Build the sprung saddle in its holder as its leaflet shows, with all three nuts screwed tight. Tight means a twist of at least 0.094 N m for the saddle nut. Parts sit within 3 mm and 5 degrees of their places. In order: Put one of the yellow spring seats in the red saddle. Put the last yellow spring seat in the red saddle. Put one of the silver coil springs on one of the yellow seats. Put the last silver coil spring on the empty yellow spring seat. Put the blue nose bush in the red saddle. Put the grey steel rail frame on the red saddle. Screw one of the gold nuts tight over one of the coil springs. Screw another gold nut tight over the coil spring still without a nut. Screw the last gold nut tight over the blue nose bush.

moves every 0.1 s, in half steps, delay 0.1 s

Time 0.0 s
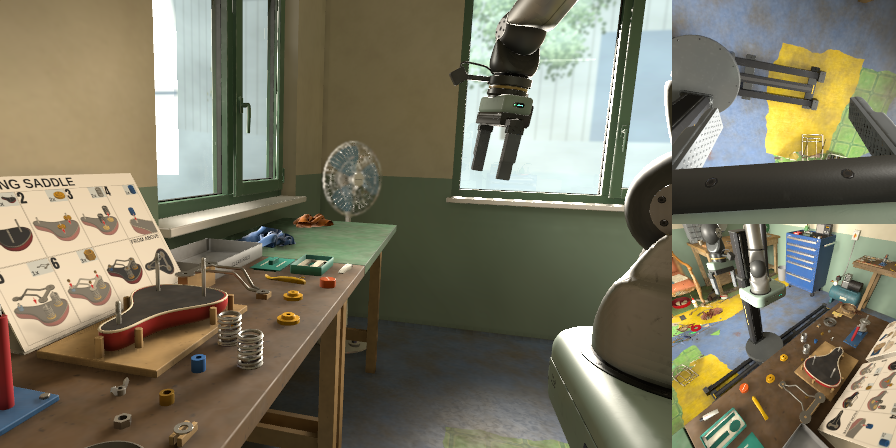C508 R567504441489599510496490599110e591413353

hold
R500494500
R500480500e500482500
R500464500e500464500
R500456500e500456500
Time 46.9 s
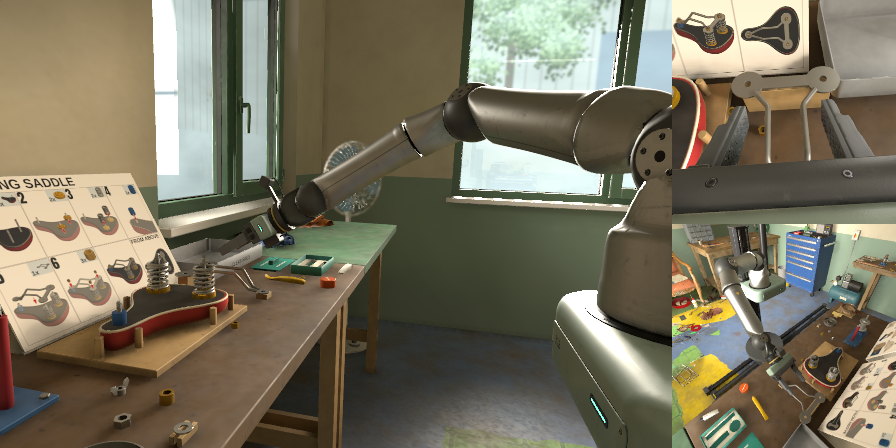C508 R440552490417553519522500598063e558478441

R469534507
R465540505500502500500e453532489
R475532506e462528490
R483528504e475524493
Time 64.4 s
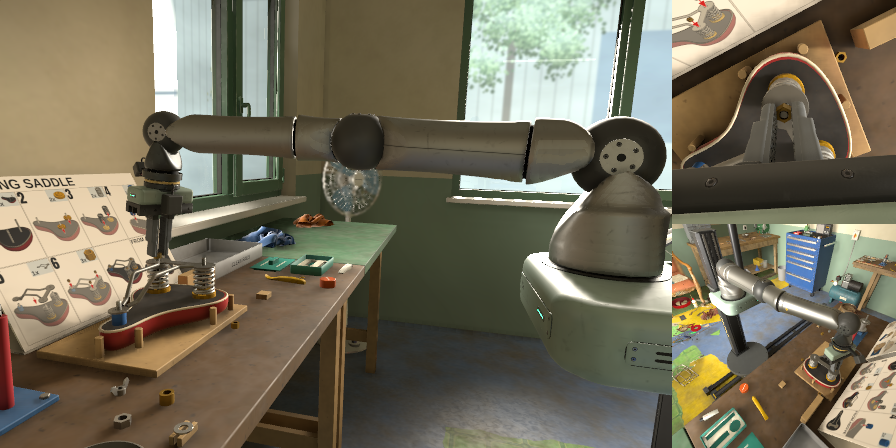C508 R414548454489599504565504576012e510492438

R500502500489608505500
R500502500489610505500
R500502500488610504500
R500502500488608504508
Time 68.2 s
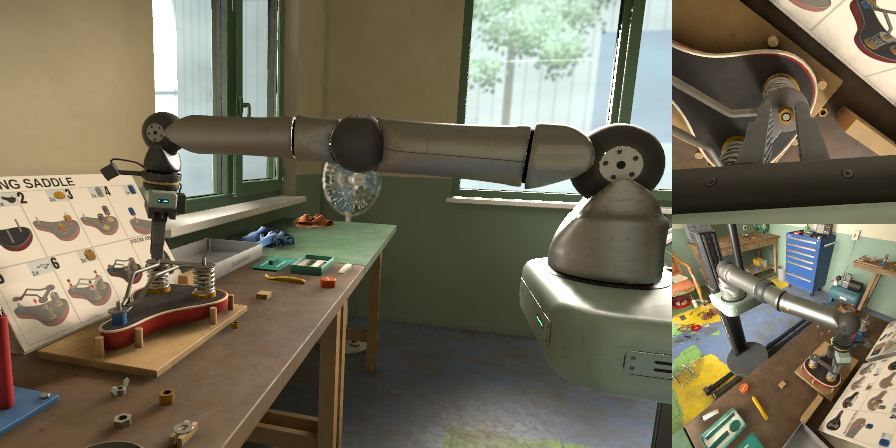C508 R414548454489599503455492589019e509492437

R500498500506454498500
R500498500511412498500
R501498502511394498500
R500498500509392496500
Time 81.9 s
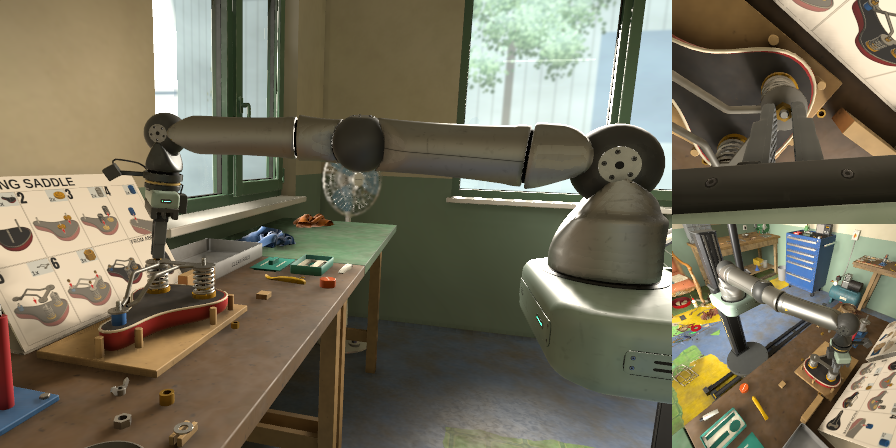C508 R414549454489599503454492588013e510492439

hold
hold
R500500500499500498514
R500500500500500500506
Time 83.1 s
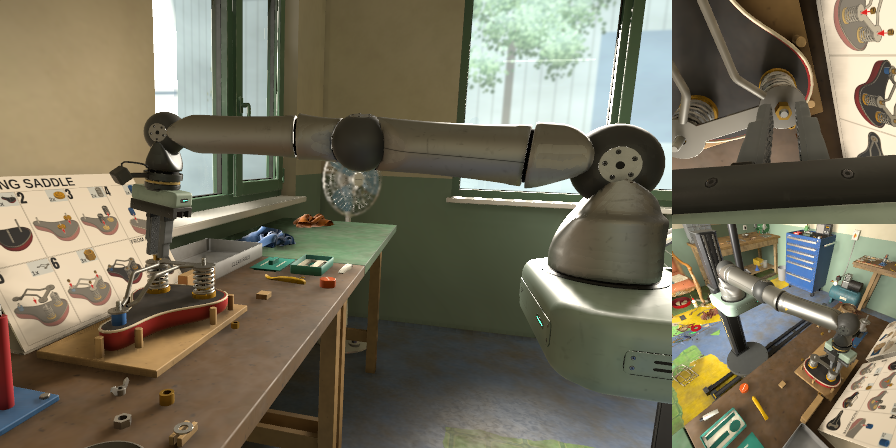C508 R414548454489599503406489533019e510492438

R501500502513392498500
R500500500512390499500e502504513
R500500500512390496500
R500500500512392496500
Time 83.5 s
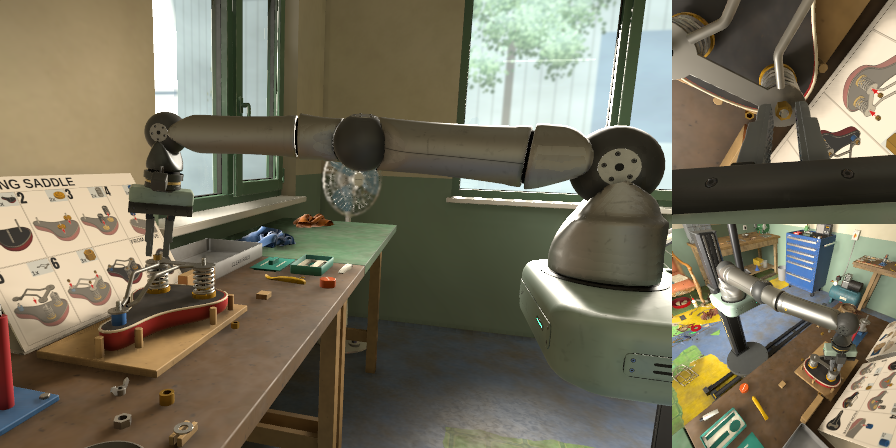C508 R414549454488599503413491452019e510492440

R500498500512392496500
R501500502512392496500
R499502498512392496500
R500500500512392496500
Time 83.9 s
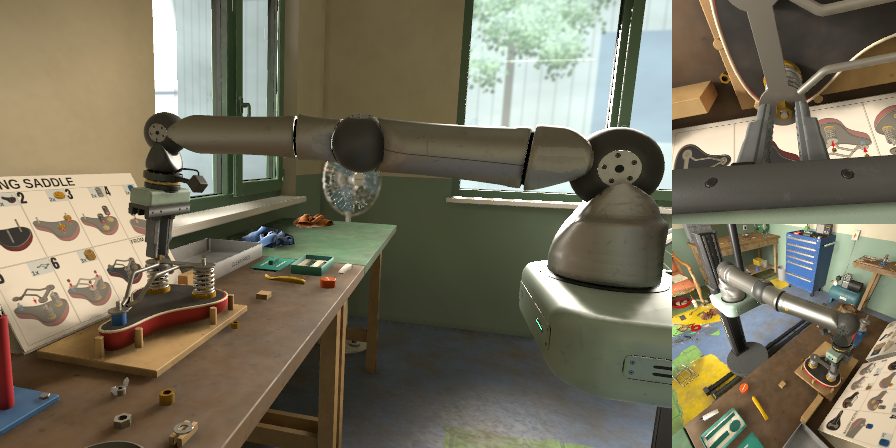C508 R414548454489599503475500403019e510492439

R500500500512390496500
R500500500513392498500
R500500500513392498500e503502515
R500500500512392496500
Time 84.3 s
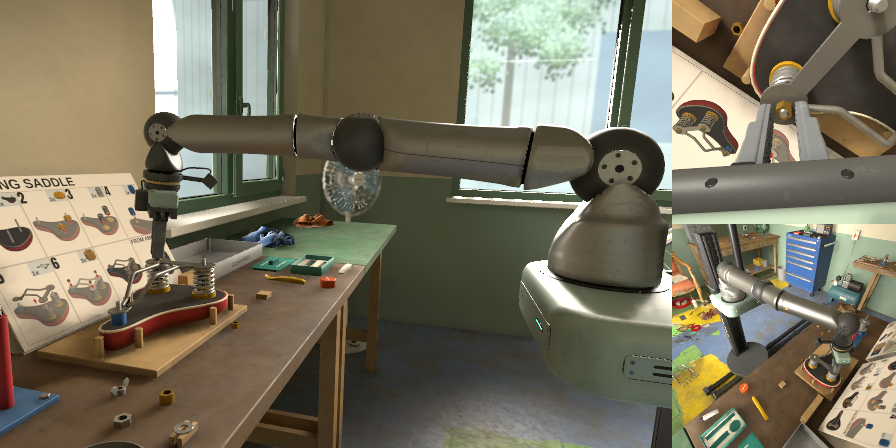C508 R414548454489599503554509417019e510492439

R500502500512392496500
R502500499512390496500
R501498502512390496500
R500500500512392496500
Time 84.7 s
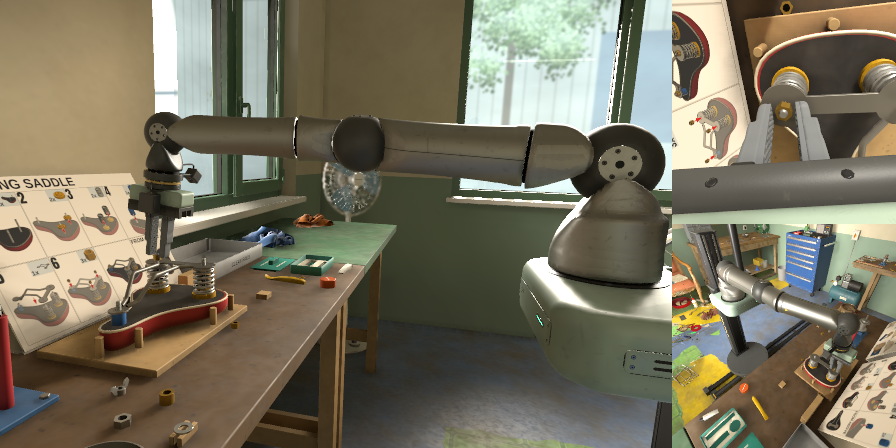C508 R414548454489599503598511485019e510492439

R500500500511394498500
R497502499511398498500
R497502499512406499500e502504506
R500502500511416498500
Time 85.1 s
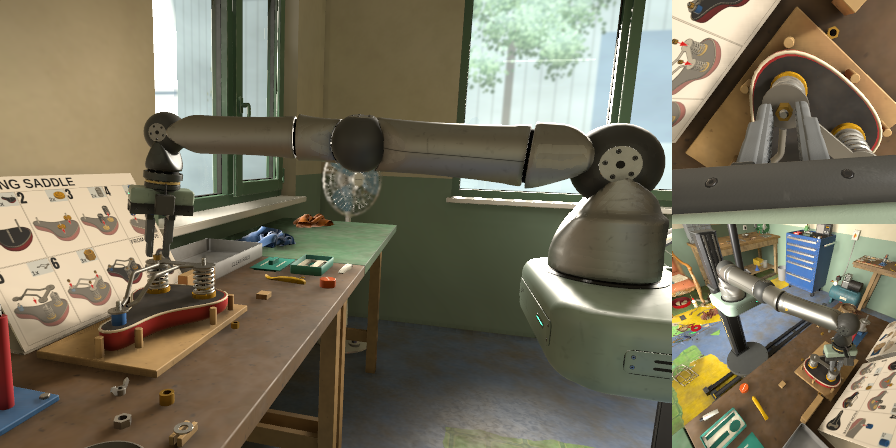C508 R414549454489599503580507560019e510492438

R502500503506440498500
R499500498503472501500
R500500500
R500500500500500500500
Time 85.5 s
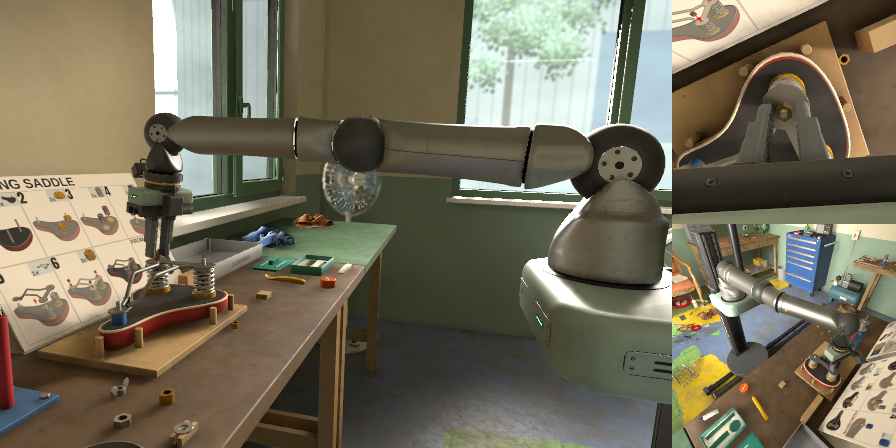C508 R414549454489599503553504584019e510492440

R500500500500500500497
R500502500500500500496
R501500502500502500497
R500500500
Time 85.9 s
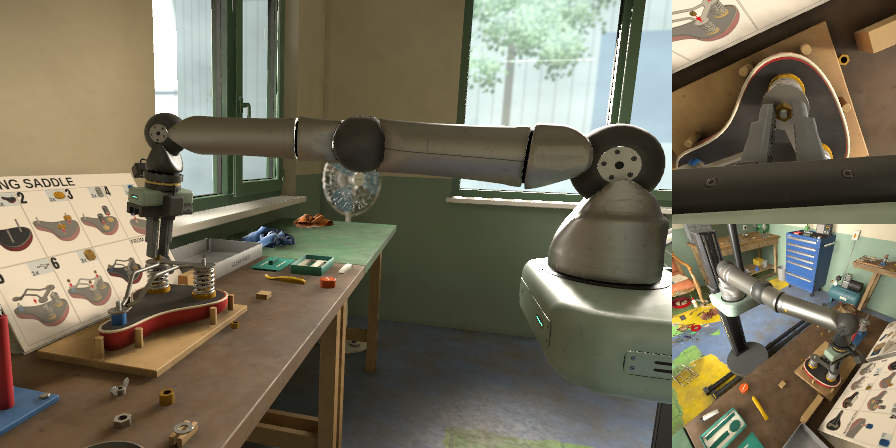C508 R414549454489599503554504584013e510492440

R500500500500500500497
hold
R500500500497524499500
R500500500491568501496
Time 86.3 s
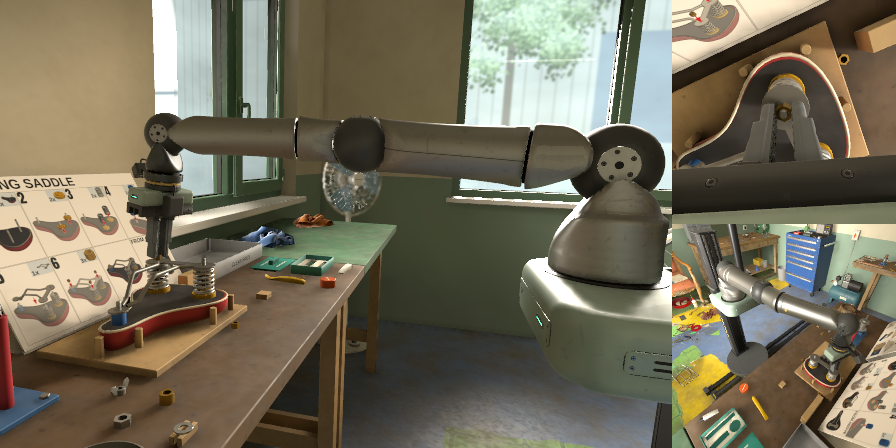C508 R414549454489599503556504583013e510492440

R500500500488598504508
R500500500488606504500
R500500500488608504500e499506503
R500500500488610504500
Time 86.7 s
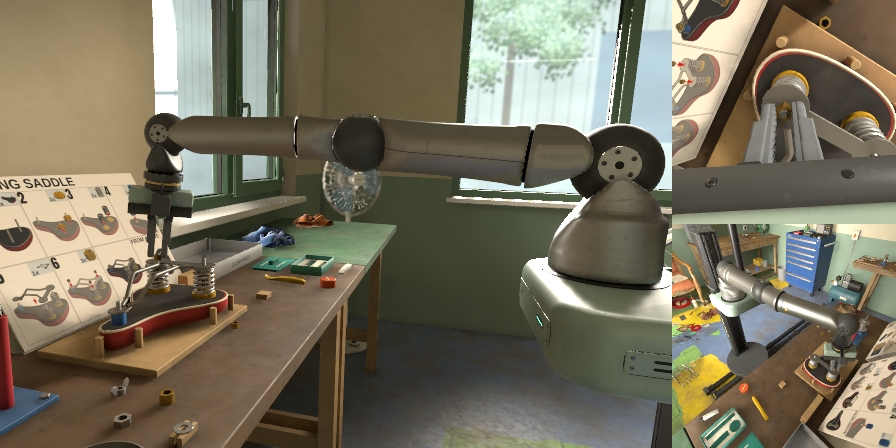C508 R414549454489599503596510525013e510492440

R500500500487610502500
R500500500487608502500
R500500500489608502500
R500500500488608504500
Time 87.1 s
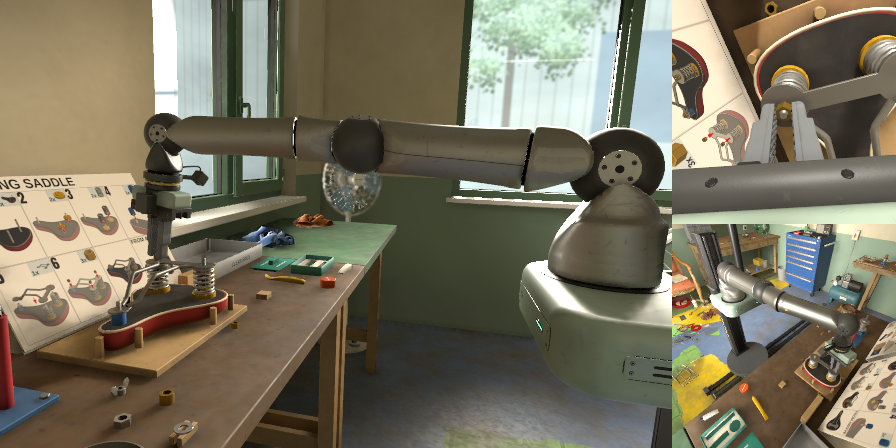C508 R414549454489599503583511445013e510493439

R500500500488608504500
R500500500488608504500e499504506
R500500500487610502500
R500500500487610502500
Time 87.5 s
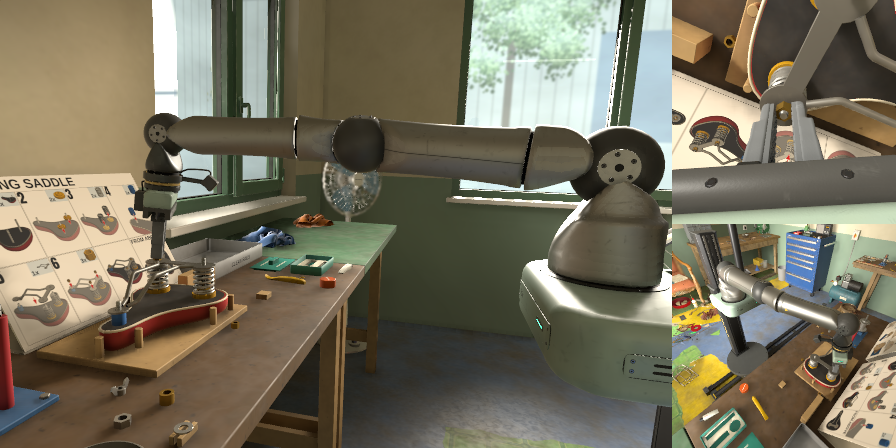C508 R414549454489599503515505401013e510492440

R500500500488608504500
R500500500488608504500
R500500500488608504500
R500500500488608504500
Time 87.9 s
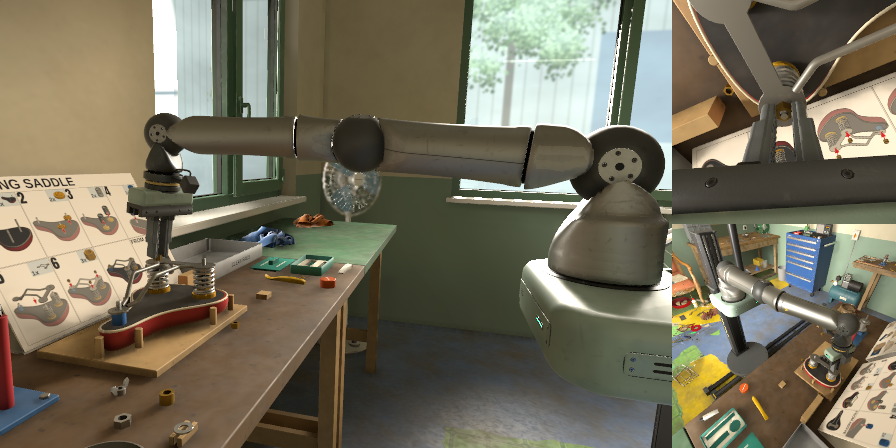C508 R414549454489599503438495422013e510492439

R500500500488608504500e505502507
R500500500488608504500
R499500498486610505500
R499500498486608505500
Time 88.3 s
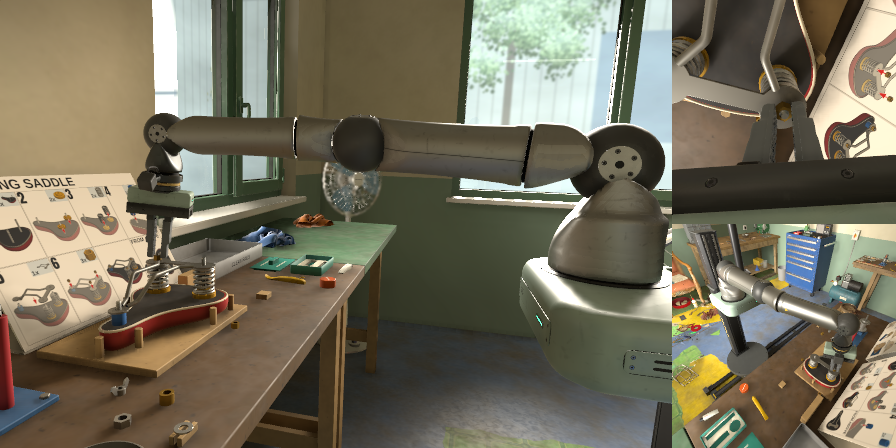C508 R414549454489599503401489493013e510492439

R500500500487606502500
R500500500489602502500
R500500500489594502500e503504505
R500500500489584502500
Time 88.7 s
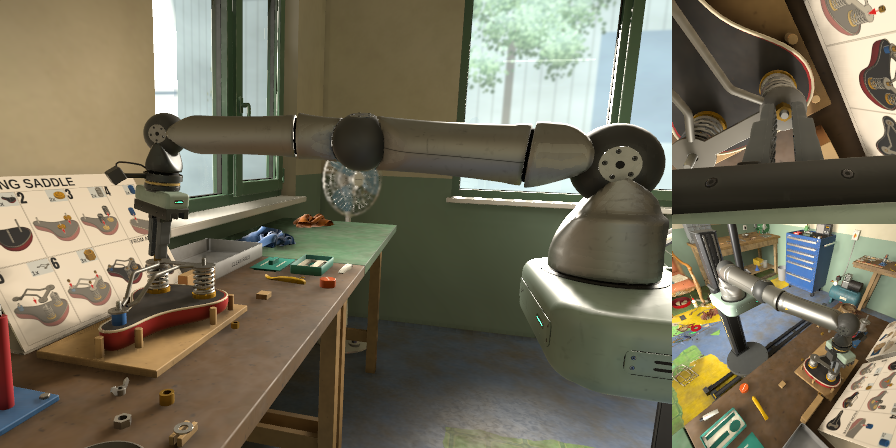C508 R414549454489599503426490566013e510492439

R499500498494560502500
R499500498498528501500
hold
hold
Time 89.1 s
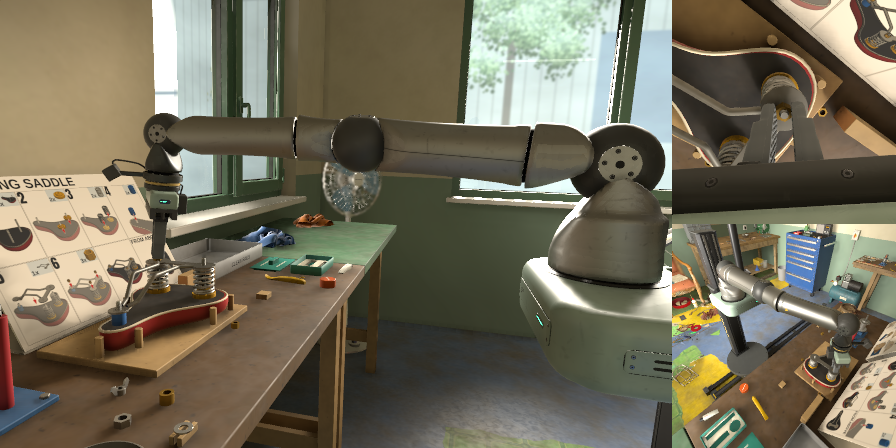C508 R414549454489599503455492589013e510492439

R500500500498500501514
R500500500498500501506
hold
R500500500500500500497
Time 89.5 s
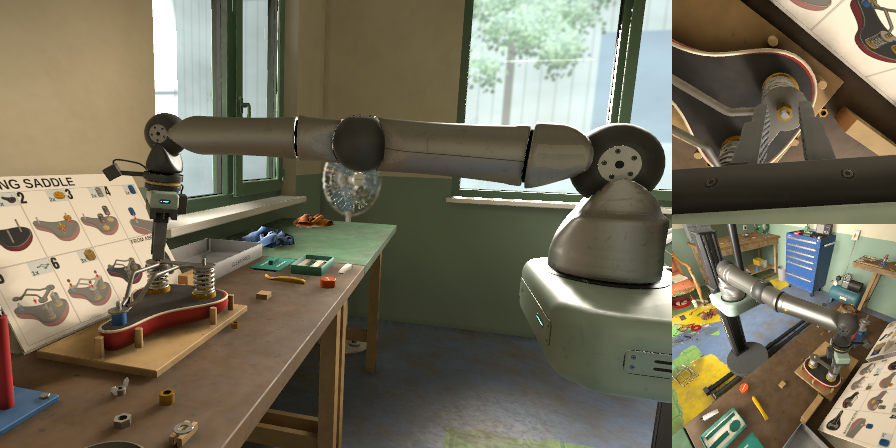C508 R414549454489599502455493589019e510492440

R500500500502492499500
R501500502506454498497
R500500500511414498500
R500498500511396498500
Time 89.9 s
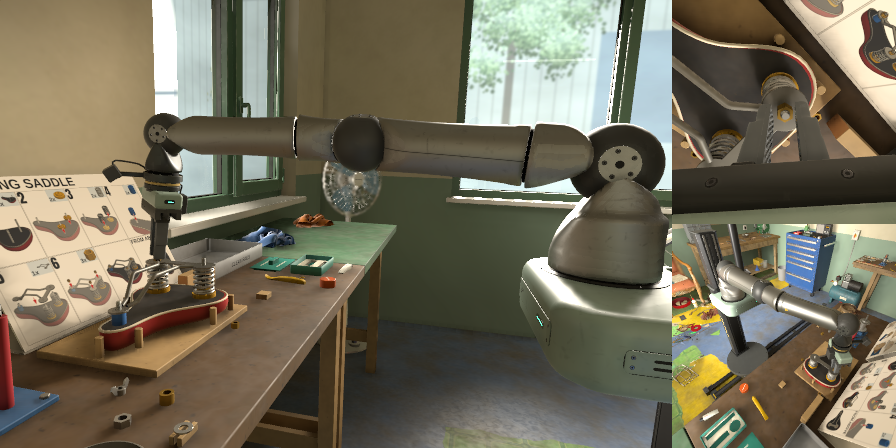C508 R414549454489599503435491575019e510492439

R500498500512392496500
R500500500512390496500
R500500500512390496500
R500500500512392496500e501506502
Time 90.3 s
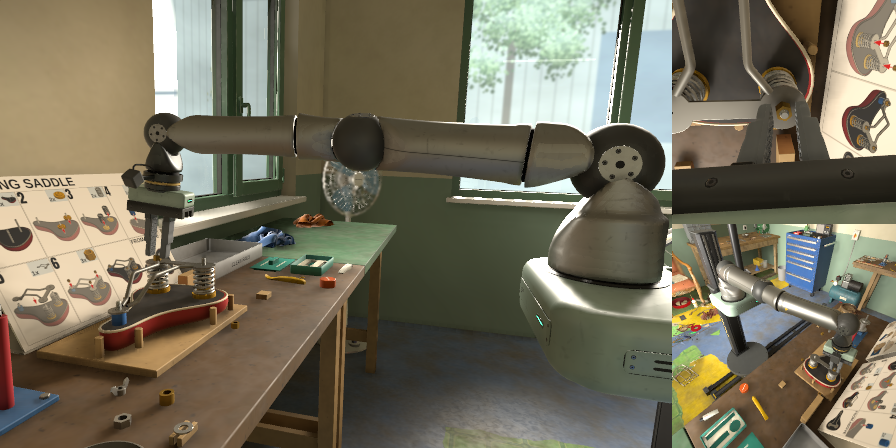C508 R414549454489599503401489502019e510492439

R500498500512392496500
R500502500511392498500
R500500500512390496500
R501498502513392498500
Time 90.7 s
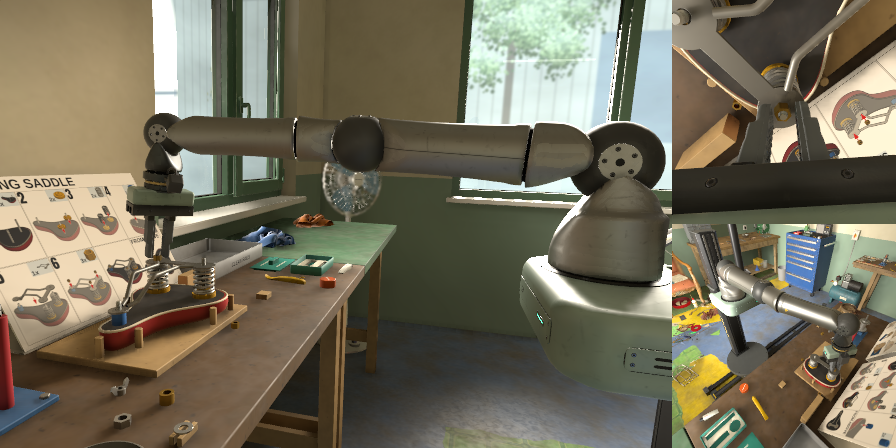C508 R414549454489599502431494428019e510492439

R499500498513392498500
R501500502512392496500
R499500498512392496500e495508493
R500500500512392496500
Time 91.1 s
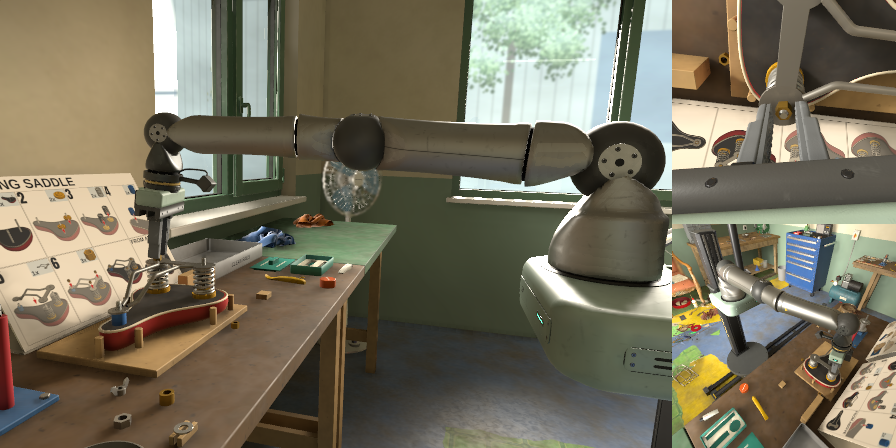C508 R414548454489599503506504400019e510492440

R501502502512392496500
R500500500512392496500
R500500500512392496500
R499500498512392496500
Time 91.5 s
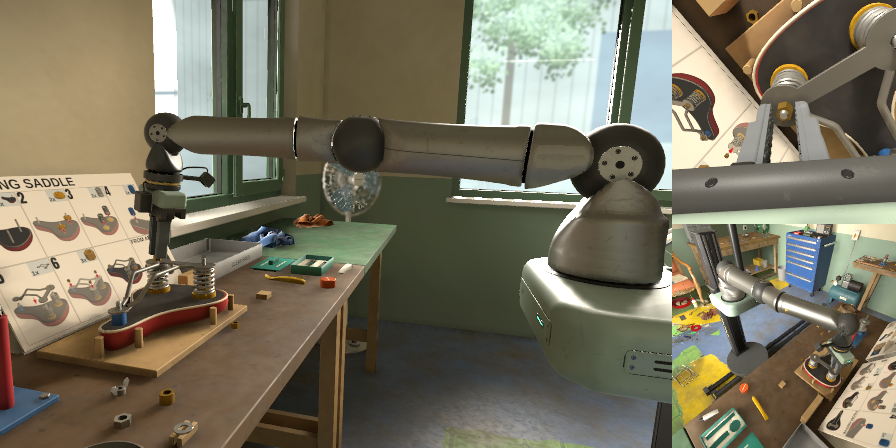C508 R414549454489599503577510437019e510492439

R500500500513390498500
R500500500512390499500
R501500502511392498500e499506503
R500500500512398496500
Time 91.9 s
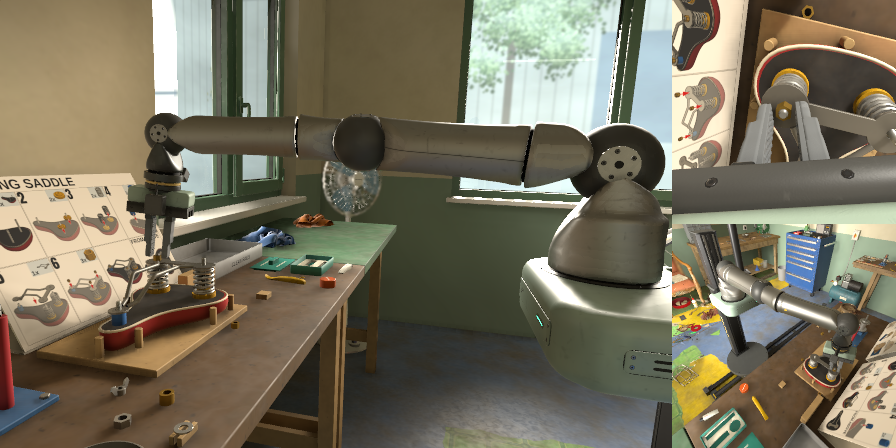C508 R414549454488599502598511516019e511492440

R499502498512402496500
R498500501511410498500
R500502500509424499500
R500502500504456499500
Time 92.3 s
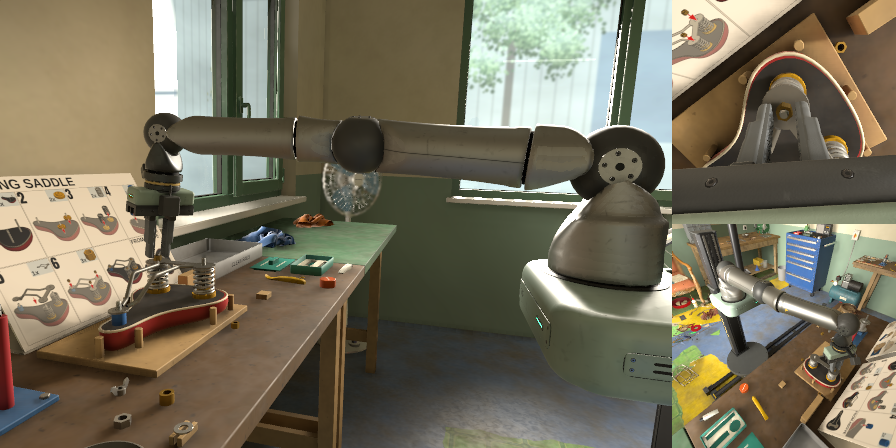C508 R414549454489599503564505577019e510493439

hold
R499500498500498500500
R500500500500500500497
hold
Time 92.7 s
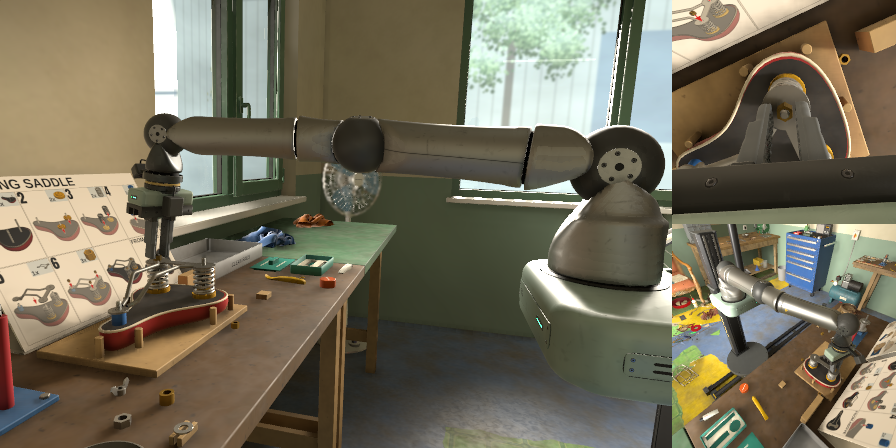C508 R414549454489599503554504584017e510493439

R500500500500500500497
hold
R500500500500500500497
hold
R500500500500508500500
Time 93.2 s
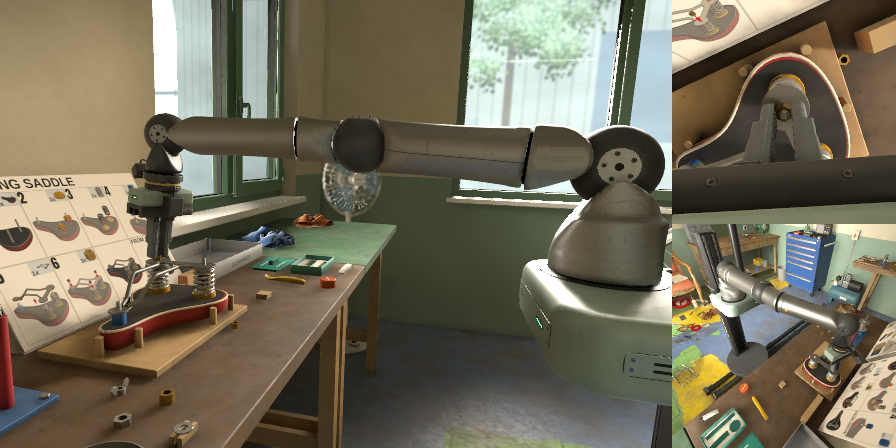C508 R414549454489599503554504584013e510493439

R500500500494546502500
R500500500488586504500
R500500500485604503500e498506504
R500500500484608501496
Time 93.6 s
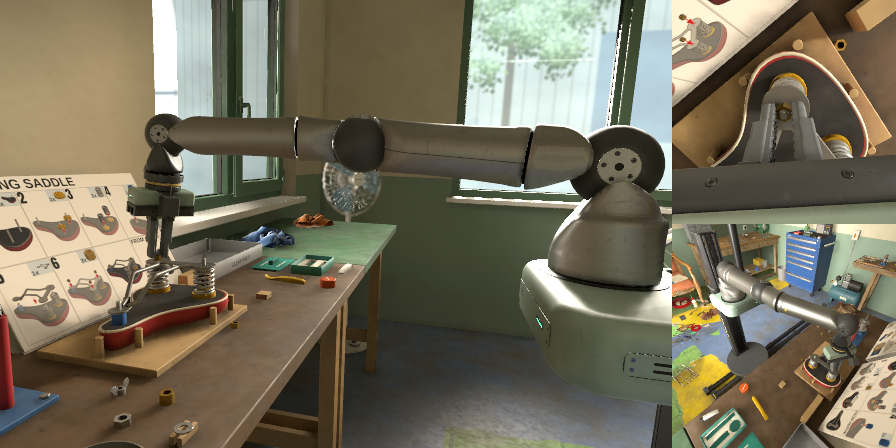C508 R414549454488599502578508561013e511492440

R500500500484608501508
R500500500486608500500
R500500500486608500500
R500500500486608500500
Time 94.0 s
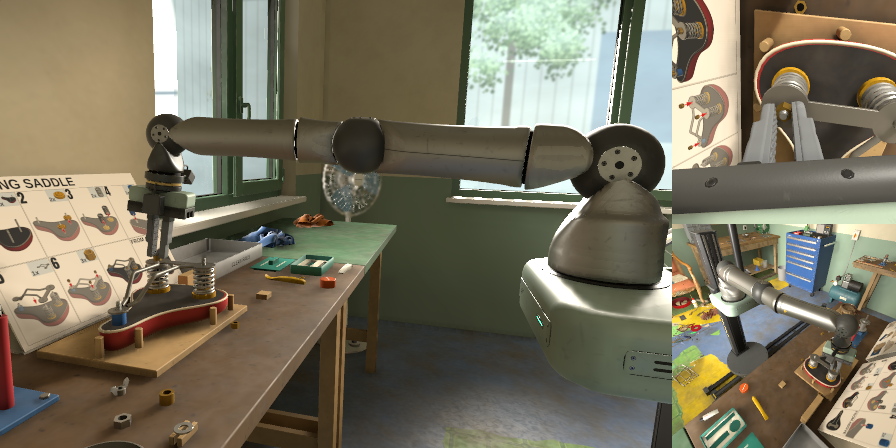C508 R414549454488599500598511483013e510493439

R500500500484608501500
R500500500486608500500
R500500500484608499500e501506502
R500500500484608499500
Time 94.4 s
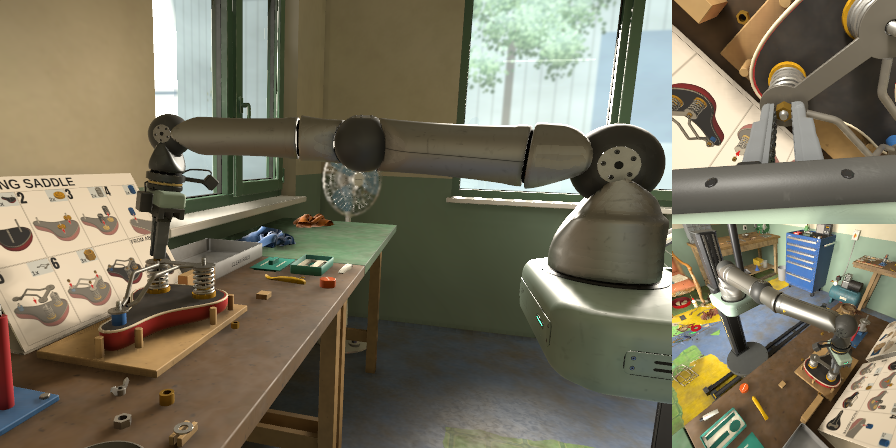C508 R414549454487599499554506416013e511492441

R500500500482608498500
R500500500483610497500
R500500500483608497500
R500500500483606497500
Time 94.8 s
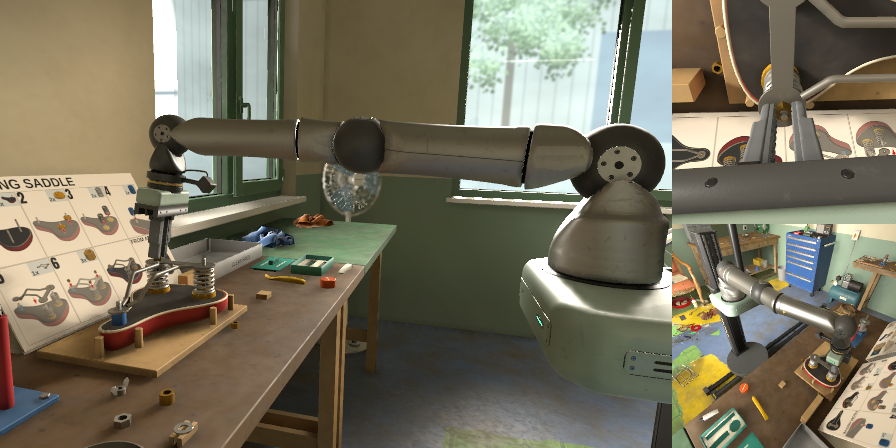C508 R414549454488599497475494403013e511493440

R500500500485598496500
R500500500488588496500e505504507
R500500500489568498500
R500500500492548498500
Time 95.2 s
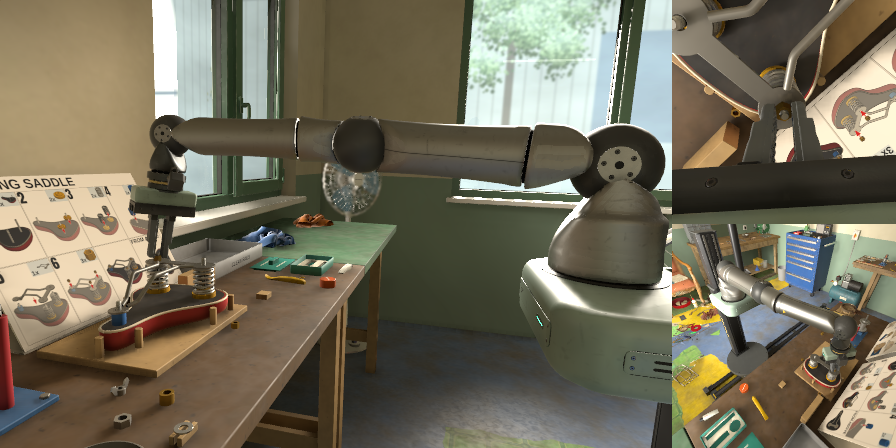C508 R414549454487599496416487447013e511493441

R500500500497526499500
hold
hold
hold
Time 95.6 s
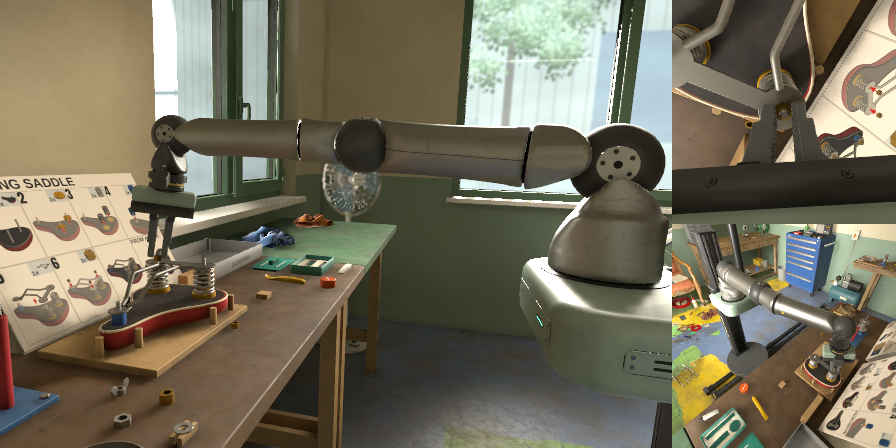C508 R414549454486599495406486468013e511493442

R500500500497528499504
R500500500497556499500
R500500500497560499500
R500500500497552499500
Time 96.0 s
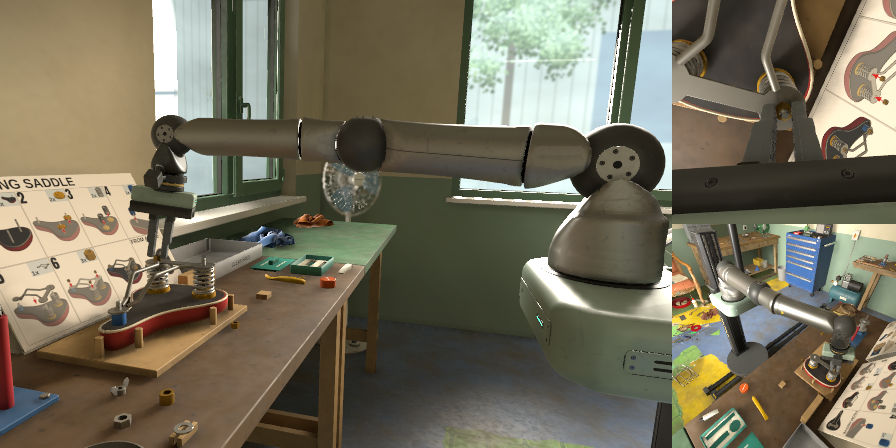C508 R414549454486599497402486488012e512492444

R500500500497538499500
R500500500500528500500
R500500500500540500500
R500500500497556499500e501502497
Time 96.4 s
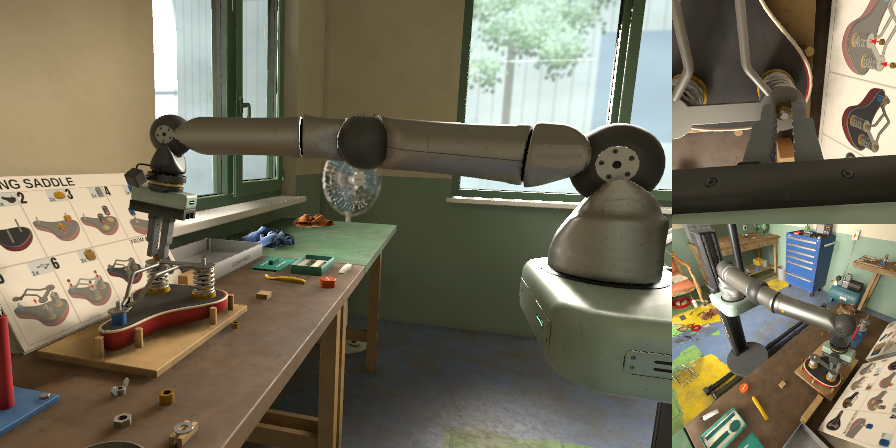C508 R414549454486599500403486518012e512491445

R500500500497558499500
R500500500498552501500
R500500500498540501500
R500500500498530501500
